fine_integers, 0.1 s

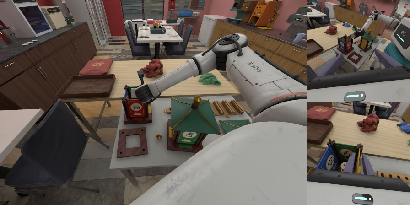R 602 -271 185, 70 -37 -61, -47 -88 0, 28. L 415 236 436, 5 -90 -44, -94 -20 29, 128. Base. Head -32 45. Camera 139 -43 607, 60 -37 -71, -53 -85 0
60203,-27101,18475,25707,-6383,12586,2773,41476,23623,43567,17618,-11827,8059,12800,0,0,0,-5569,7873

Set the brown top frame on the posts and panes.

58460,-26292,20410,25723,-6293,12565,2773,41467,23626,43574,17619,-11828,8061,12800,9,5,2,-5541,7875
